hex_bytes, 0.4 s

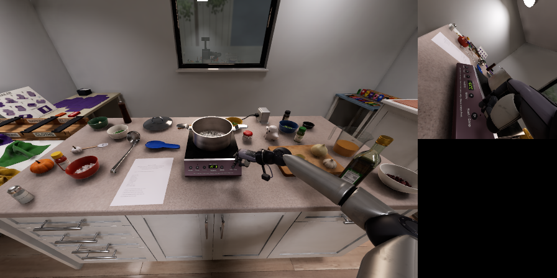R 122 468 457, -37 90 23, -76 -43 48, 0, tips 18 37 68, 15 39 104, 5 37 63, -8 34 56. Base. Head -6 35. Camera 1465, 0 58 81, 100 0 0

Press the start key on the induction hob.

7B87F28A2800800800FFF800800800800800800800800800800800800800800800800800
